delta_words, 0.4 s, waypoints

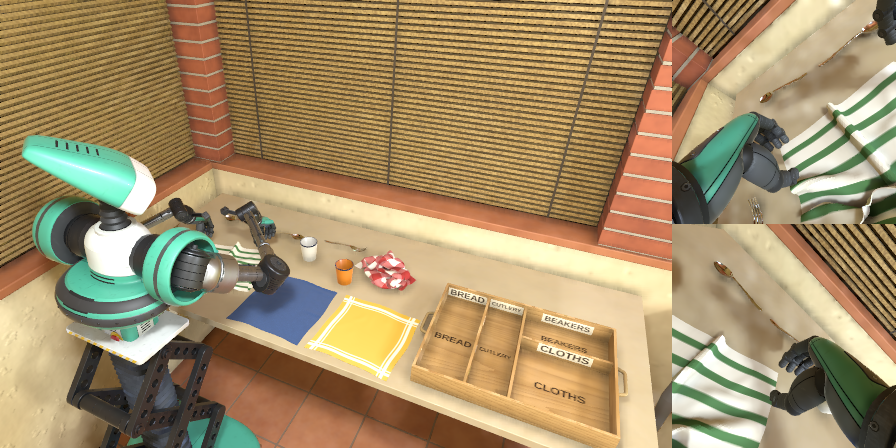R -310 1028 1506, -1 100 1, 28 0 96, 38, tips 15 21 124, 21 74 125, 4 74 125, -13 75 122, -28 77 109. L -538 1045 1547, 1 100 0, -30 0 -95, 40, tips 15 -18 124, 21 -74 125, 4 -73 125, -13 -75 121, -27 -77 109. Base. Camera 1915, -1 54 84, 100 1 0

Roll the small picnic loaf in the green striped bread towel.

R down 6 away 2 tipaway 0 open 1t500498500i500501500m500500500r500500500l500500500 L left 1 down 4 away 4 tipaway 0 close 1t500499500i500501500m500500501r500501500l500500500 B500500500
